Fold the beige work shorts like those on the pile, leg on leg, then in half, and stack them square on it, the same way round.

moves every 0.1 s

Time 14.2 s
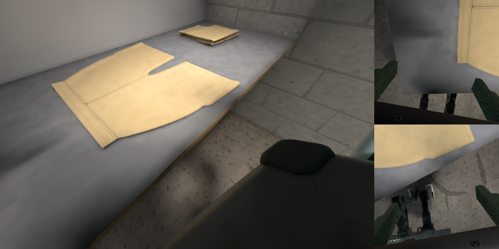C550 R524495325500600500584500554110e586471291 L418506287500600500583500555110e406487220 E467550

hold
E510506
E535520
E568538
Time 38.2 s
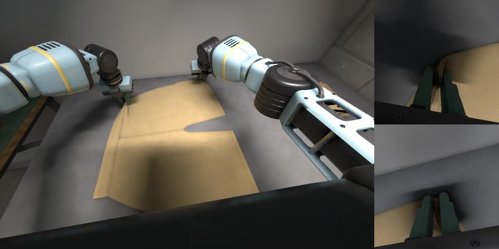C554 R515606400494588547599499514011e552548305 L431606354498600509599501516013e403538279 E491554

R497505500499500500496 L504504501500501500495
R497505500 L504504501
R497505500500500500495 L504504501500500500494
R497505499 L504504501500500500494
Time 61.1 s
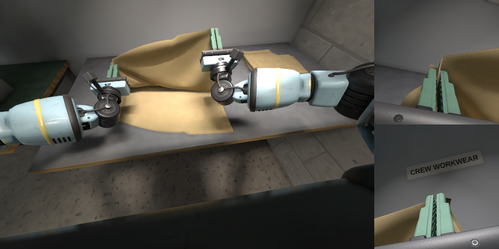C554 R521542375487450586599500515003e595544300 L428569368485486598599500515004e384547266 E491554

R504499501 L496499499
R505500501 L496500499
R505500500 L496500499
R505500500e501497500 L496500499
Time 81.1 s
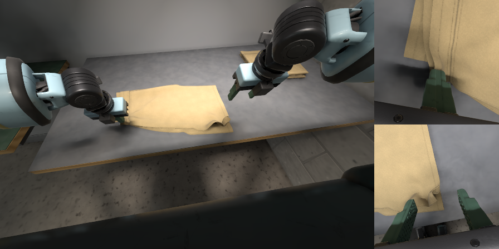C554 R542573329495594534599500515060e618522284 L435601325495595531599500515000e380529262 E491554

L500505501505500501500
L500505501504500501500
L500505501502500500500
L500504501
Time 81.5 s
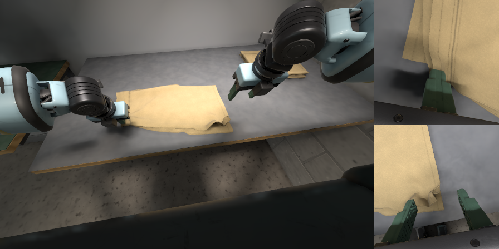C554 R542573329495594534599500515060e618522284 L435603326494593537599500515000e379530262 E491554

L500503500
L500502500
L500503500
L500503500
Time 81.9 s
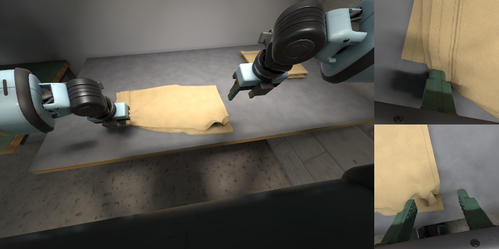C554 R542573329495594534599500515060e618522284 L435604326494593537599500515000e379531262 E491554

L500503500
L500503500
L500503500
L500503500
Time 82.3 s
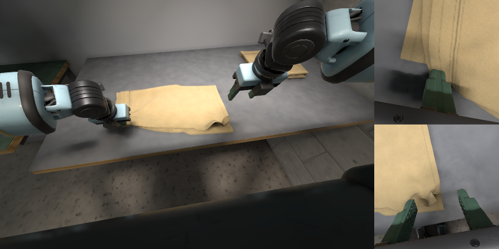C554 R542573329495594534599500515060e618522284 L435605326494593537599500515000e379532262 E491554

L500503500
L500503500
L500504500e501498501
L500500500
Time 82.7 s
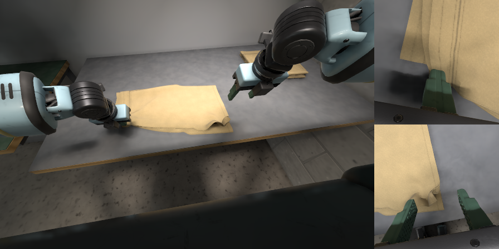C554 R542573329495594534599500515060e618522284 L435606326494593537599500515000e379531262 E491554

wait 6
L500501500
hold
hold
hold
L498502501
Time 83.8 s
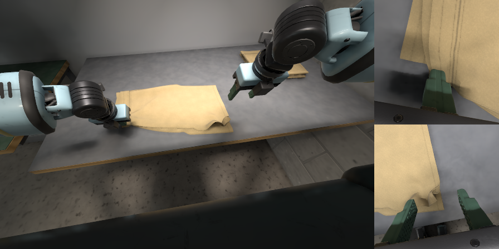C554 R542573329495594534599500515060e618522284 L435606326494593537599500515000e380531262 E491554

L497502501
L495501500
L494501500
L493502501
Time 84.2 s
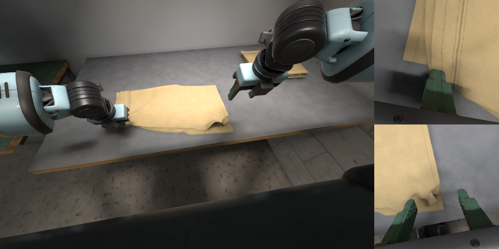C554 R542573329495594534599500515060e618522284 L434606326495593537599500514000e379531261 E491554

L492502501
L491501500
L491501500
L492502500
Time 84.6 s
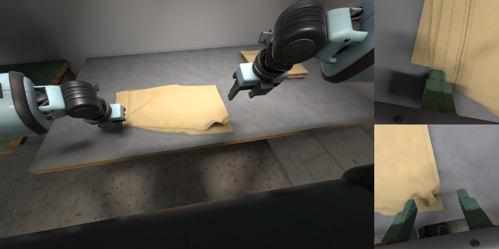C554 R542573329495594534599500515060e618522284 L431606326495593537599500514000e377531260 E491554

L492502501
L491501501
L491501500
L492502500
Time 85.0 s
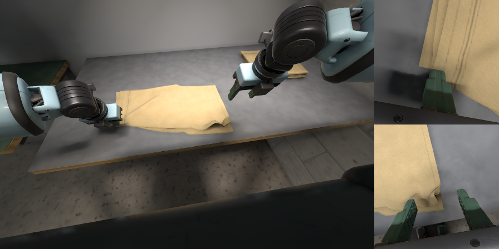C554 R542573329495594534599500515060e618522284 L428606326495593537599500515000e375532258 E491554

L494502500
L494501500
L494502501
hold
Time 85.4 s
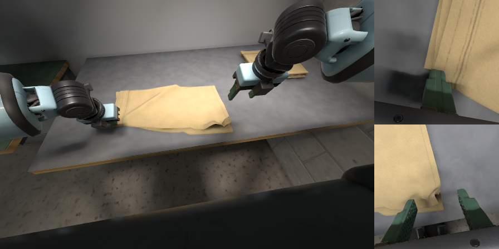C554 R542573329495594534599500515060e618522284 L426606326495593537599500514000e374532257 E491554

hold
hold
hold
R496504500497500500491
R492509500494500499477
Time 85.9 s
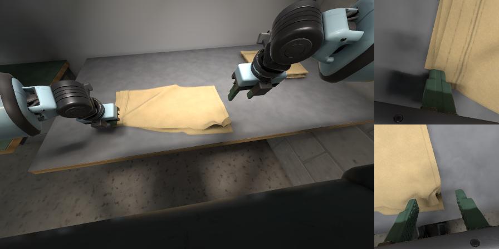C554 R541574329495595531599501515048e617522284 L425606327495593537599500514000e374532257 E491554

R489513501492500498500
R487515501490500498482
R485517500489500498500
R485517500489500499486
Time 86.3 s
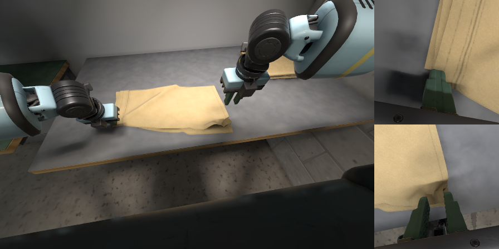C554 R536581329498599517599500515016e610524291 L425606327495593537599500514000e374532257 E491554

R486517501489500499500
R487515501490500498491
R488513500491500498500
R490510500493500499500
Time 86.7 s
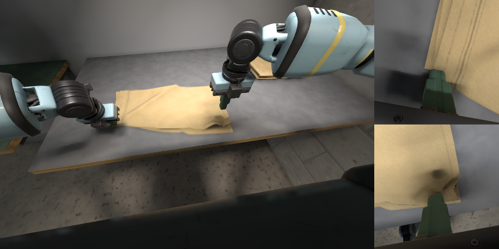C554 R530587329500600502599500515000e602527296 L425606327495593537599500514000e374532257 E491554

R494506500
R498502501499500500500
Re500496500
hold
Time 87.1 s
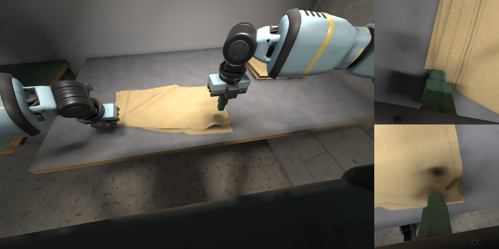C554 R529588329500600500599500515000e599527297 L425606327495593537599500514000e374532257 E491554

hold
R506505498
R512510496
R517514494
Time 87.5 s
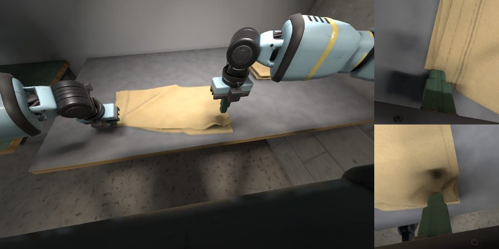C554 R533591328500600500599500515000e602528296 L425606327495593537599500514000e374532257 E491554

R519516493
R517515494
R514512495
R508507497
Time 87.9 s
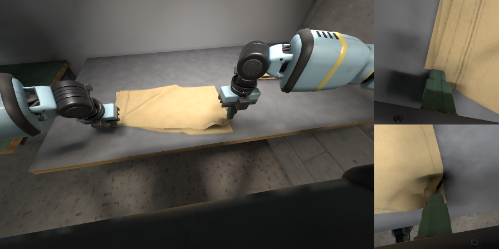C554 R540597325500600500599500515000e608531293 L425606327495593537599500514000e374532257 E491554

hold
hold
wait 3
R500502500
R500504499
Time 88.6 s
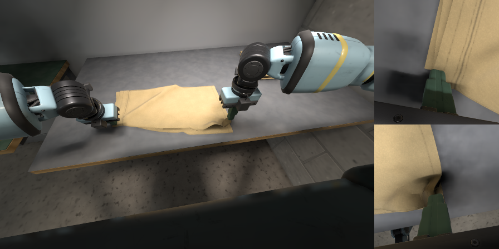C554 R540598325500600500599500515000e609532292 L425606327495593537599500514000e374532257 E491554

R500506499
R500506499
R501506499
R501506499
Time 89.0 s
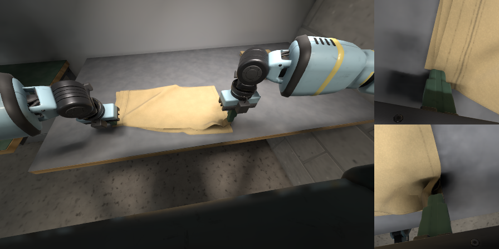C554 R540600325500600500599500515000e609533292 L425606327495593537599500514000e374532257 E491554

R501506499
R500505499
R500505498
R500505499
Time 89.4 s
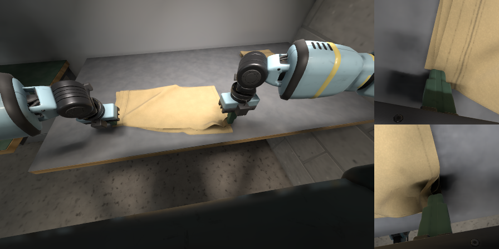C554 R540602324500600500599500515000e609534292 L425606327495593537599500514000e374532257 E491554

R500504500
R500503500
R500503500
R500503500
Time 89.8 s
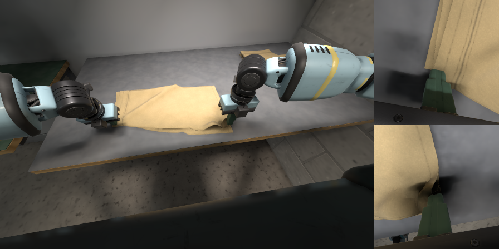C554 R540604324500600500599500515000e609535292 L425606327495593537599500514000e374532257 E491554

R500503500
R500503499
R500503499
R500503500
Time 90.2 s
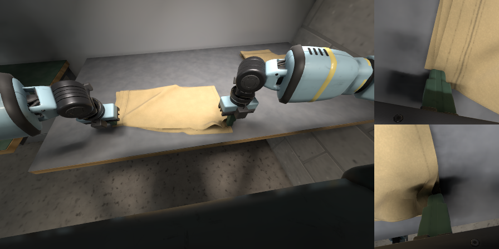C554 R540605324500600500599500515000e609535292 L425606327495593537599500514000e374532257 E491554

R500503500
R500503500e500498500
R500504500
R500503500
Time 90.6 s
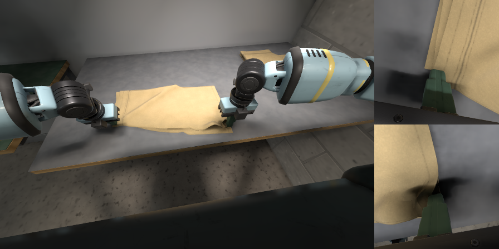C554 R541607324500600500599500515000e609535292 L425606327495593537599500514000e374532257 E491554

R500503500
R500502500
hold
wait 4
R501502499
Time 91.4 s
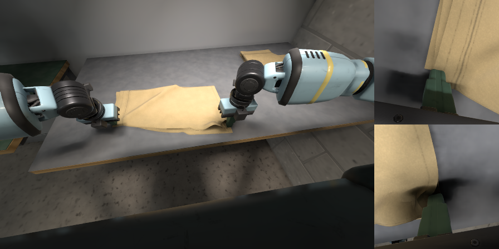C554 R541607324500600500599500515000e609536292 L425606327495593537599500514000e374532257 E491554

R503501498
R504501497
R505501496
R505501496
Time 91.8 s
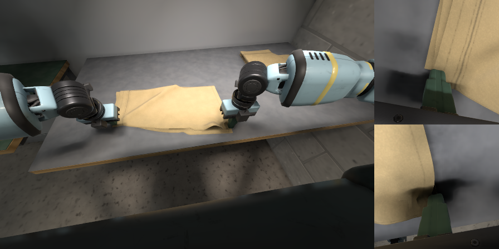C554 R542607322500600500599500515000e611536291 L425606327495593537599500514000e374532257 E491554

R505501496
R505501496
R505501496
R505501496
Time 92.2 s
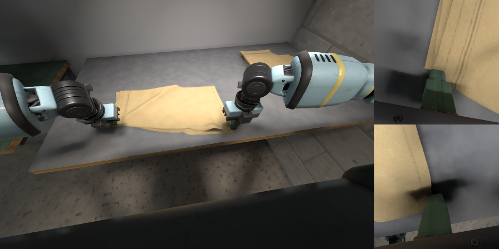C554 R544607321500600500599500515000e613536290 L425606327495593537599500514000e374532257 E491554

R504501496
R503501497
R503501498
hold
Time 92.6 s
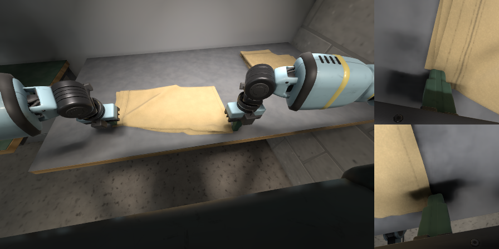C554 R546608319500600500599500515000e615536289 L425606327495593537599500514000e374532257 E491554

hold
hold
R499494500500500500510 L498495500500500500510
R500488500500500500508 L497489500500500501508
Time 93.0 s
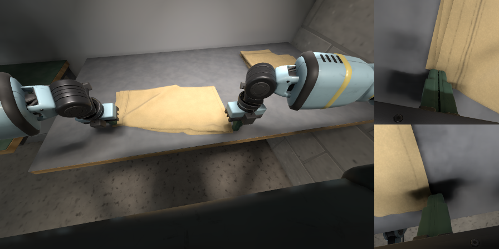C554 R546606319500600500599500515006e615536288 L425605326495593537599500514007e374532256 E491554

R500485500 L497486500
R499486500500500500506 L498485499500500500500
R491487500 L492485495499500499505
R482488500500500500511 L485484489498500500513
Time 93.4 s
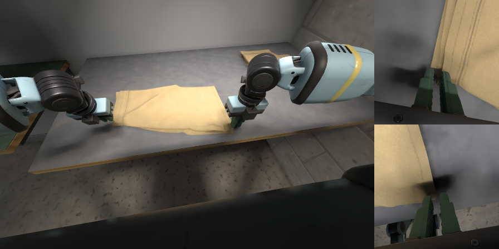C554 R543600319500600500599500515019e614533288 L422598325495593536599500514017e372529254 E491554

R475486500 L478481485498500500500
R471483500500500500512 L474478482498500500511
R468481499e474488515 L471475480497499499500e483490468
R465480499500500500513e470485516 L470474479496499499510
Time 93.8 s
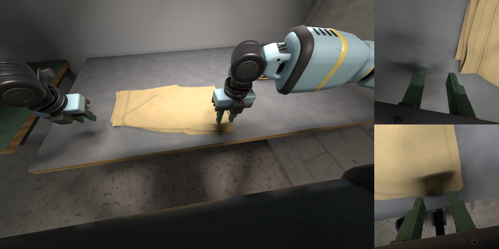C554 R530592319500600500599500515042e605530294 L411588317495594533599500515037e365526242 E491554

R464480499 L469473478496500500500
R464480499500500500510 L469473478497500500509
R467481499 L470474480497500500500
R470483499500500500507 L473477481497500500506
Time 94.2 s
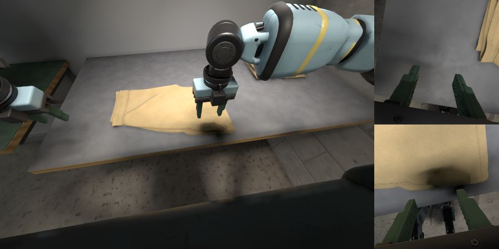C554 R516583318500600500599500515065e592524300 L398576308496596528599500515055e360525228 E491554

R474485500 L477480484497500500500
R479488500 L482484487497499500500
R488494500 L490491493e498496491
hold
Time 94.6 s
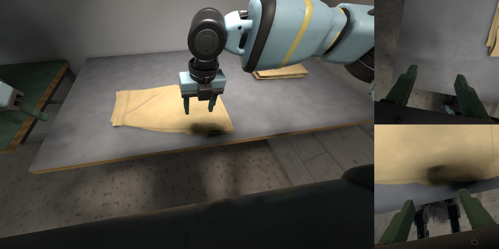C554 R508580318500600500599500515065e584522302 L392571303496597526599500515055e358526221 E491554

hold
R501501500
B501500500
B508503500
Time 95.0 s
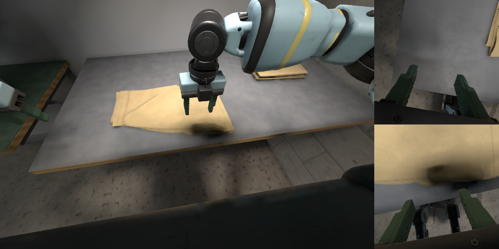C554 R508580318500600500599500515065e584522302 L392571303495597526599501515055e358525222 E491554

B521507500
B535512500
B547516501
L498502503 B554518501
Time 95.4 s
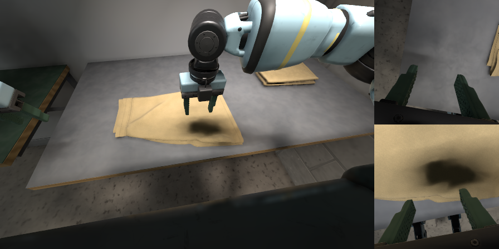C554 R508580318500600501599500515065e585522299 L392571303495597526599501515055e359525219 E491554

B555518501
B550517500
B542515500
B530510500
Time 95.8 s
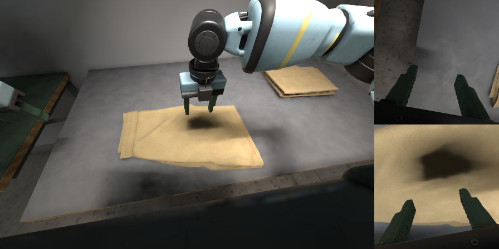C555 R508580318500600500599500515065e585522300 L392572303496597525599500515055e359525219 E491554

B516505500
hold
hold
hold
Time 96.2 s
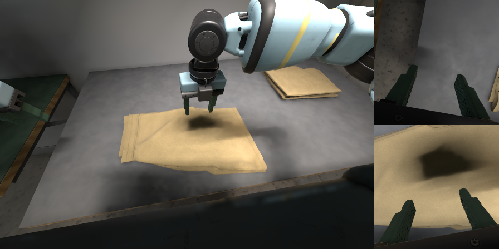C554 R508580319500600500599500515065e584522303 L392571303495597526599501515055e358525222 E491554

hold
hold
hold
hold
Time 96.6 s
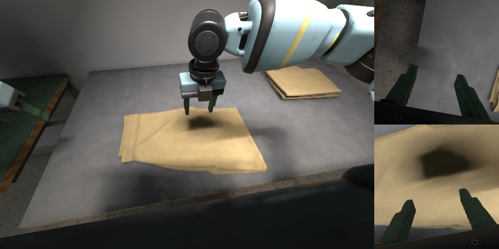C554 R508580318500600500599500515065e584522302 L392571303495597525599501515055e358525221 E491554

hold
B499506500
B499514500
B499522500
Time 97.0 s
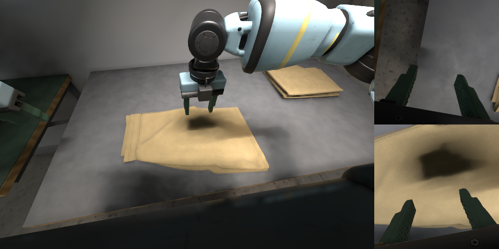C554 R508580318500600500599500515065e585522302 L391571303495597525599501515055e359525222 E491554

B498526500
B498525500
B499520500
B499511500
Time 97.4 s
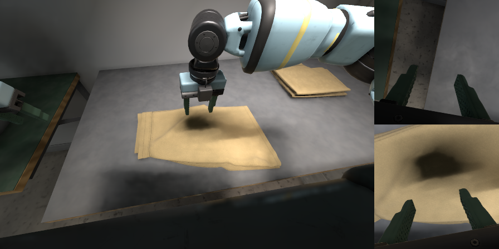C554 R508580318500600500599500515065e585522302 L392572303496597526599500515055e359525222 E491554

hold
hold
hold
hold
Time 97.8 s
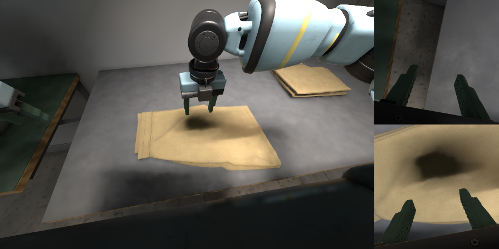C554 R508580318500600500599500515065e584522302 L392571303495597525599501515055e358525221 E491554

hold
hold
hold
R491504500
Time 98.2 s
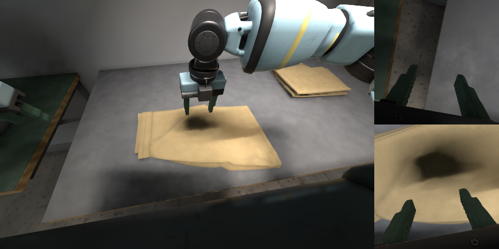C554 R508580319500600500599500515065e584522302 L392571303495597525599501515055e358525221 E491554

R480507499500500499500
R472510499
R468512499500500499500
R464514498500500499500
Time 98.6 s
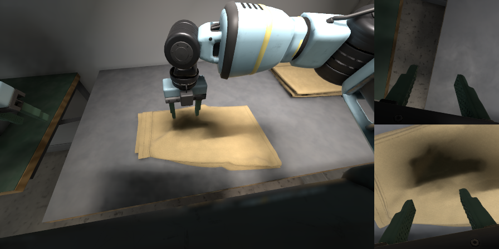C554 R496585318502600500599498515065e573525305 L392571303495597525599501515055e358525221 E491554

R460514498500500499500e458505503
R458515498500500499500e454506501
R458516498501500499500e456507498
R458516498501500499500
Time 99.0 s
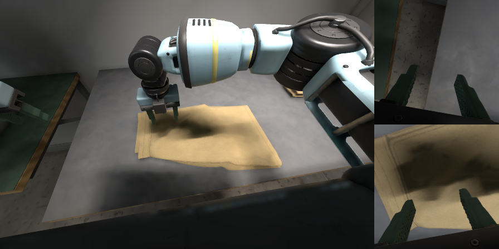C554 R478592317504600501599496515065e554528305 L392572303495597526599501515055e358526222 E491554

R459514499501500499500
R463516498
R466512499500500499500
R471510499
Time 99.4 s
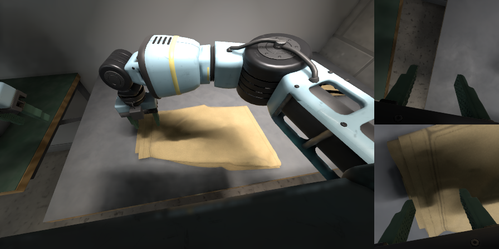C554 R462598317506600500599494515065e536533301 L392572303495597525599501515055e358525222 E491554

R477509499
R487505500
hold
hold
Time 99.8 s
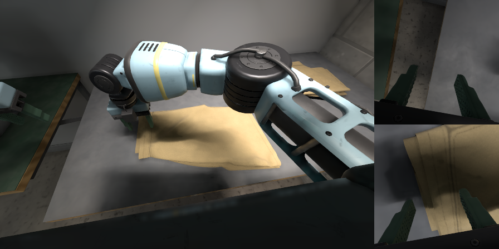C554 R457600317506600501599494515065e529536299 L392572303495597525599501515055e358525222 E491554

hold
hold
R500502500
R500505500
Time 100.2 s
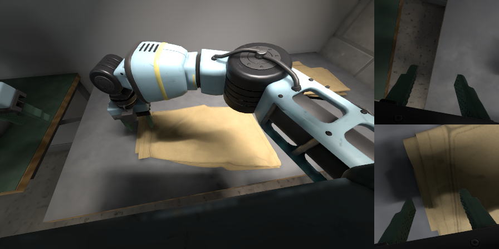C554 R457600317506600501599494515065e529536299 L392572303495597525599501515055e358525222 E491554

R500507500
R500506500
R501505500
R501505500
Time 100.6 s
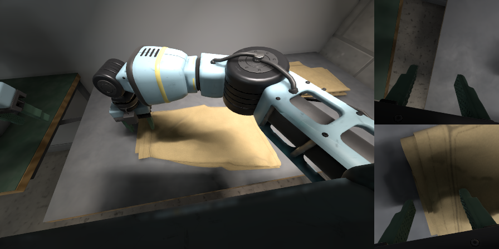C554 R457603317506600501599494515065e529538299 L392572303495597525599501515055e358525222 E491554

R500506500501500499500
R500506500
R500505500
R500504500
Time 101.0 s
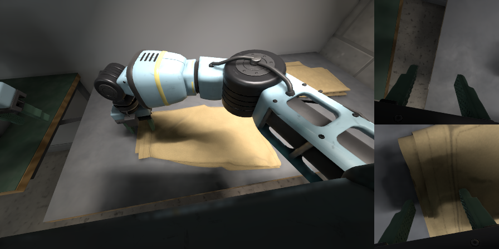C554 R457605317507600502599493515065e528539299 L392572303495597525599501515055e358525222 E491554

R500503500
R500502500e500498500
R500502500e501497500
R500503500
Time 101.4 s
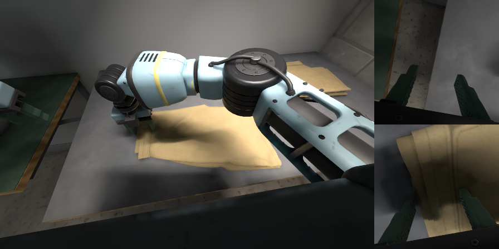C554 R457606317506600502599493515065e528538298 L392572303495597525599501515055e358525222 E491554

R500503500
R500503500
R500502500
R500503500
